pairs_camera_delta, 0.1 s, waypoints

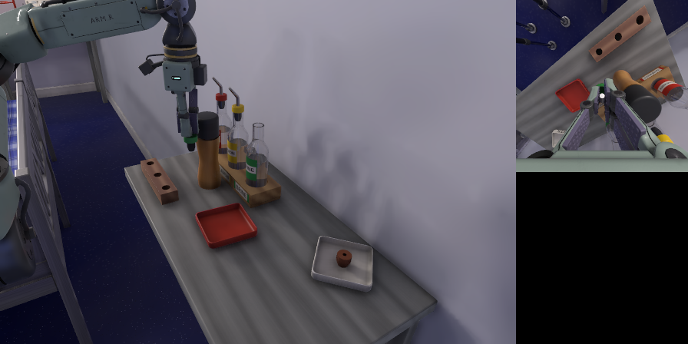R -155 -97 755, -4 85 52, 9 -52 85, 7. Base. Camera 1321, 3 -85 -52

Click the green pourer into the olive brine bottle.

position x=+62 y=-33 z=-12 rotation rx=+0.2 ry=-14.7 rz=-9.3 grip=-7 | base forward=+0 left=+1 turn_left=+0.0
